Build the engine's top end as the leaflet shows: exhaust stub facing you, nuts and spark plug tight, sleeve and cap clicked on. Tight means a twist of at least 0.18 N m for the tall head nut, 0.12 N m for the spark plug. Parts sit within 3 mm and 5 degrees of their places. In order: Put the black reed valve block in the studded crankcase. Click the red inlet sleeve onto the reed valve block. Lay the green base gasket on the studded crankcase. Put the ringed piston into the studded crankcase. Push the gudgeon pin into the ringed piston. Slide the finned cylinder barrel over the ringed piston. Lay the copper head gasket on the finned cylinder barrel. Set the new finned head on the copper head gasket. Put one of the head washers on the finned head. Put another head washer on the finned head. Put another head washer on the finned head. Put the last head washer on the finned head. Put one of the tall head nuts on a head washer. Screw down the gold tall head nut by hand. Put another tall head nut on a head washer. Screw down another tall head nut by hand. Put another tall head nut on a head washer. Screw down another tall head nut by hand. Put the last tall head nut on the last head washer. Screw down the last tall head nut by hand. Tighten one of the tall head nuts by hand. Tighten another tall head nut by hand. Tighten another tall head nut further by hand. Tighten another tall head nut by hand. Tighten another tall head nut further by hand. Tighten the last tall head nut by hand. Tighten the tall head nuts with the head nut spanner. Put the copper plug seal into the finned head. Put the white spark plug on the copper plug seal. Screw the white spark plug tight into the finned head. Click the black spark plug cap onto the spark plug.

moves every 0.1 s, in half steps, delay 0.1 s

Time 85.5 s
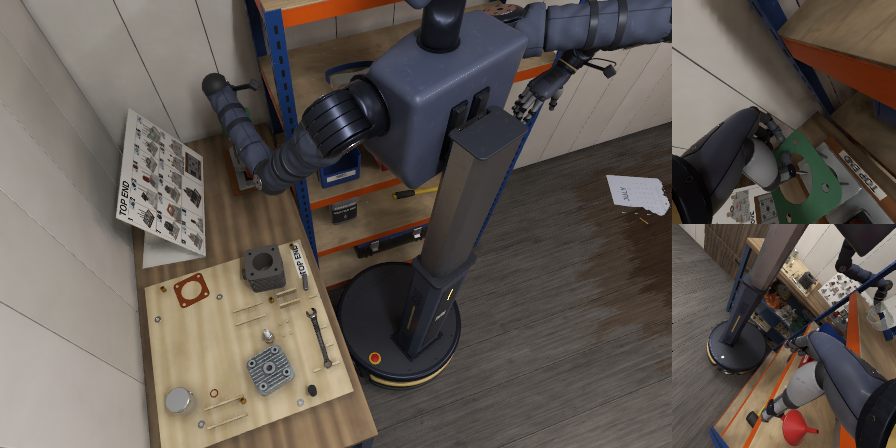C556 R645723495500600500413500451096t515488623i521606624m504606625r487607622l472604602e667623452 L414734516500600502517502401008t518470607i518438608m506455563r489457556l478458551e455707426

hold
hold
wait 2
L500502502494500511500
L501504504490500522500
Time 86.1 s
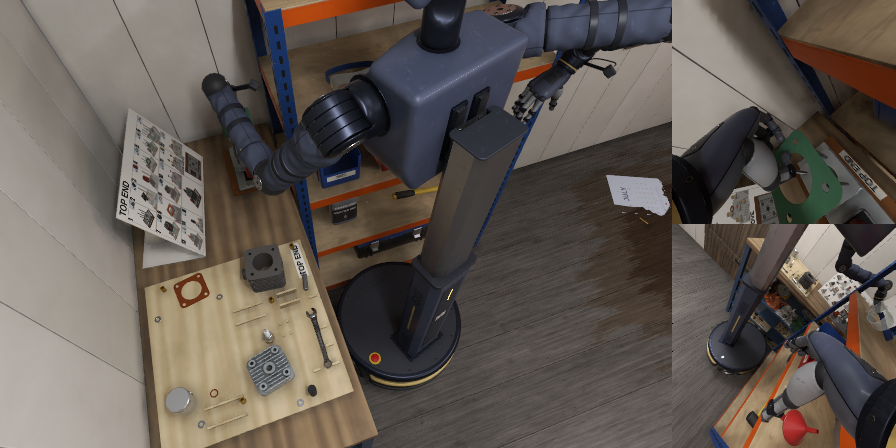C556 R645723495500600500413500451096t515488623i521606624m504606625r487607622l472604602e667623452 L414734516499600502517502401008t518470607i518438608m506455563r489457556l478458551e455707426

L503504505491500524500
L503506503492502522500
L502504502495502513500
hold
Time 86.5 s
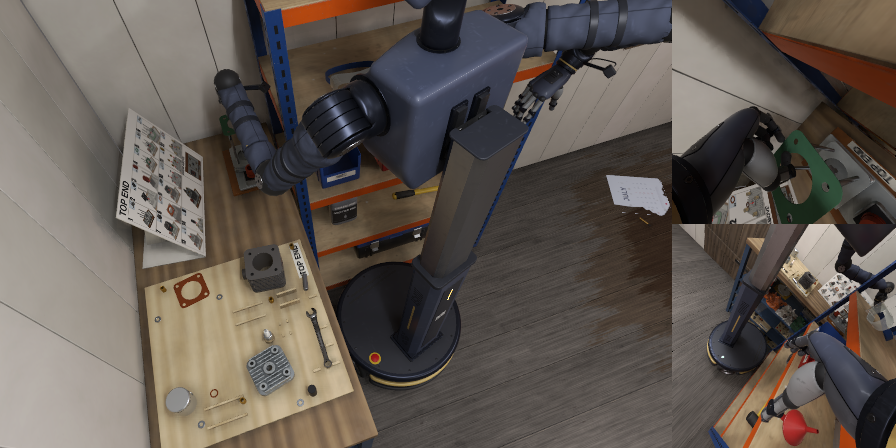C556 R645723495500600500413500451096t515488623i521606624m504606625r487607622l472604602e667623452 L414735517484599496516498401008t518470607i518438608m506455563r489457556l478458551e456707426

hold
hold
hold
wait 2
L498502500501500504500
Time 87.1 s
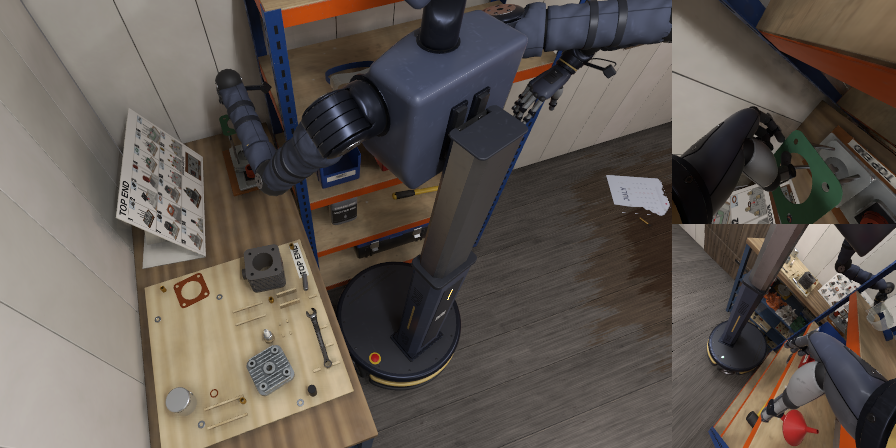C556 R645723495500600500413500451096t515488623i521606624m504606625r487607622l472604602e667623452 L414735517482598495516498401008t518470607i518438608m506455563r489457556l478458551e456707426

L498504498
L500506498
L500506500
L500506500
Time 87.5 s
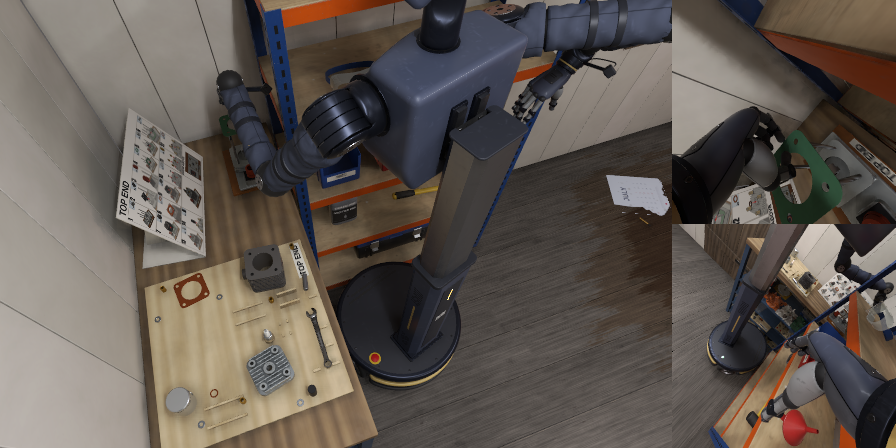C556 R645723495500600500413500451096t515488623i521606624m504606625r487607622l472604602e667623452 L414736517480598495516498401008t518470607i518438608m506455563r489457556l478458551e457708426

L502506500
L502508500
L500508500
L500506500
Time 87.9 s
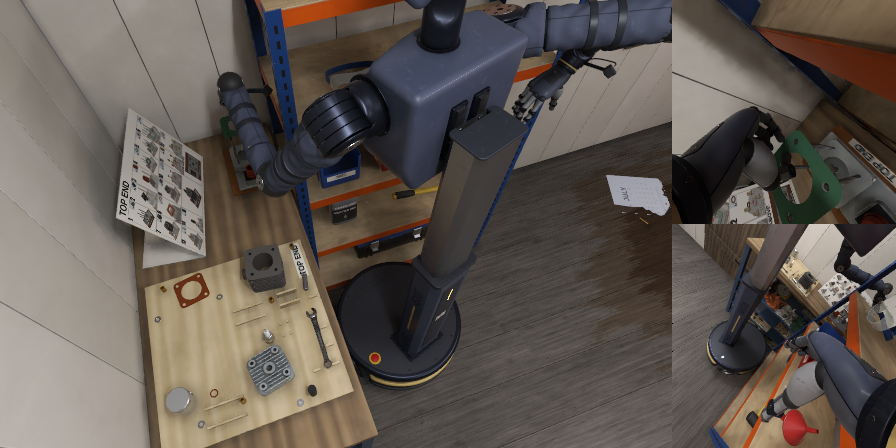C556 R645723495500600500413500451096t515488623i521606624m504606625r487607622l472604602e667623452 L414737517480598495516498401008t518470607i518438608m506455563r489457556l478458551e457708426

L500504500
L500504500
hold
hold
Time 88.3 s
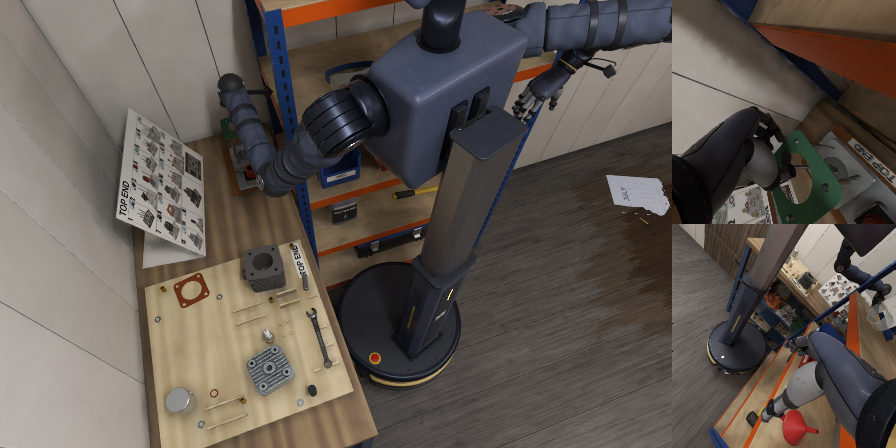C556 R645723495500600500413500451096t515488623i521606624m504606625r487607622l472604602e667623452 L414738517480598495516498401008t518470607i518438608m506455563r489457556l478458551e457708426

hold
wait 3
L498510498504498489500
L496524499508498478500
L496536499506500482500
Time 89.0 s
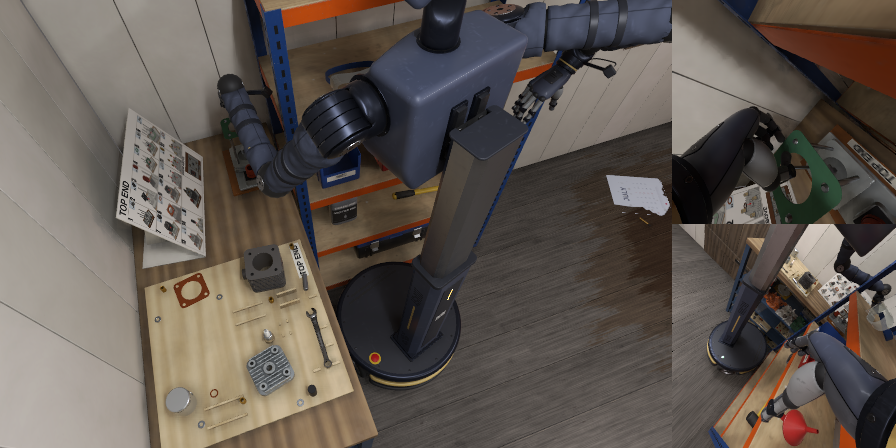C556 R645723495500600500413500451096t515488623i521606624m504606625r487607622l472604602e667623452 L414739517483599496516499401008t518470607i518438608m506455563r489457556l478458551e457708425

L498538498505500493500
L500536498t499496498
L500530500
L502518502500500500500
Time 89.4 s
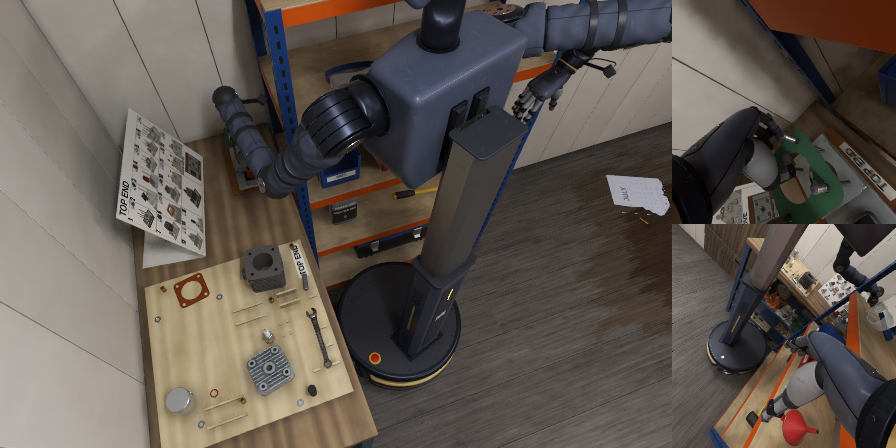C556 R644723495500600500413500451096t515488623i521606624m504606625r487607622l472604602e667623452 L414747517492600500517501401008t517470607i518438608m506455564r489457556l478458551e458709425

L502506500
L500500500
hold
Lt501497498i501504498
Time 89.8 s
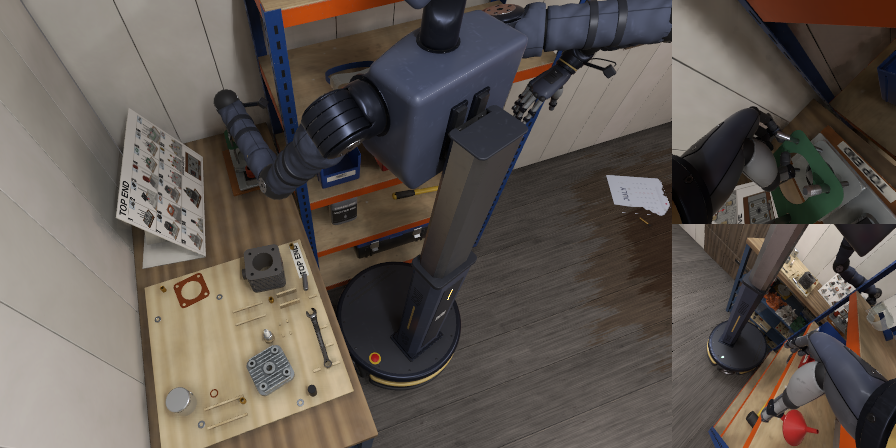C556 R645723495500600500413500451096t515488623i521606624m504606625r487607622l472604602e667623452 L414750517492600499517501401008t517470607i518439608m506455564r489457556l478458551e458709425

Lt500499499i500501499
Lt500501500i500499500
Lt500503500i500498500
Lt500504501i500496500
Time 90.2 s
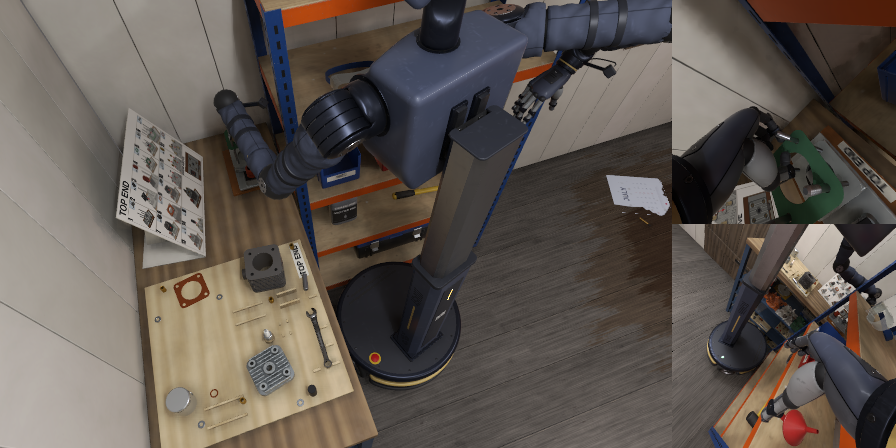C556 R645723495500600500413500451096t515488623i521606624m504606625r487607622l472604602e667623452 L414750517492600500517501401008t517470607i518438608m506455564r489457556l478458551e458709425

Lt500505500i499493500m500501504r500502503l500502502
Lm500500506r500501503l500501502
Lm500500506r500502506l501502505
Lm500500506r500500504l500500504
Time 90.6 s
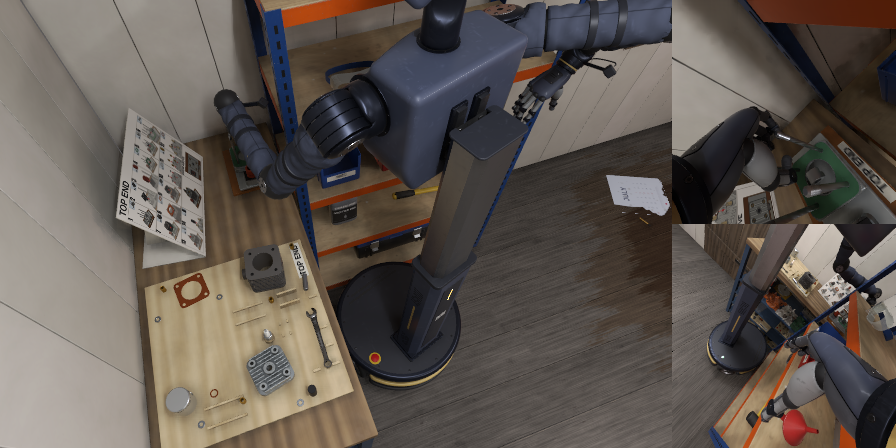C556 R645723495500600500413500451096t515488623i521606624m504606625r487607622l472604602e667623452 L414749517492600500517501401017t517475607i517431608m506456568r490458559l478459553e458709425

Lr500500504l500501502
Lm500501503r500500502l500500502
Lr500500502
Lm500500501l501500502
Lr500500501
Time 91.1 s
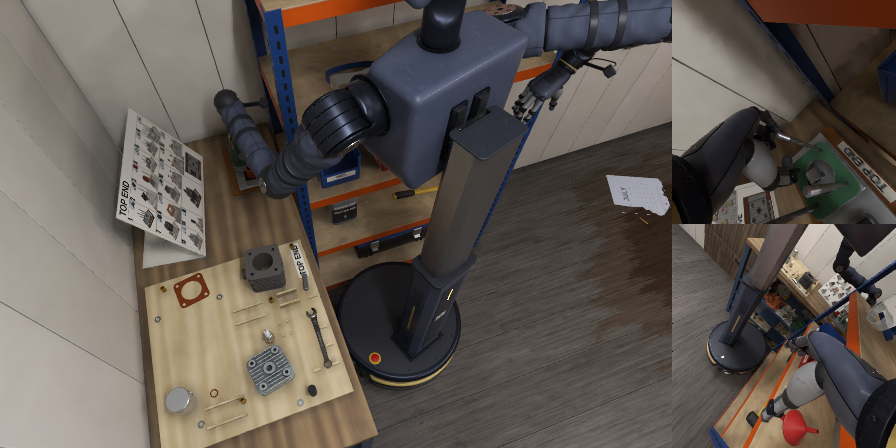C556 R645723495500600500413500451096t515488623i521606624m504606625r487607622l472604602e667623452 L414749517492600500517501401017t517476607i517431608m506457574r490459565l478461558e458709425

Lr500501501l501500501
L500494500
L500466500r500501501l500500501
L500436498
L494416489
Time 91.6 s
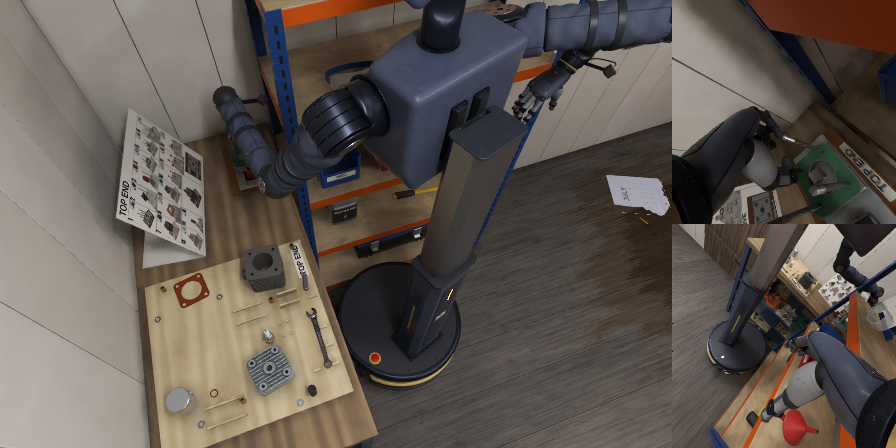C556 R645723495500600500413500451096t515488623i521606624m504606625r487607622l472604602e667623452 L414744517492600500517501401017t517476607i517431608m506456574r490460566l478461559e458709425

L490416473500496498500
L493448440501486494500e499510465
L498484406502476489500e519528435
L501506391501470487500e530534420
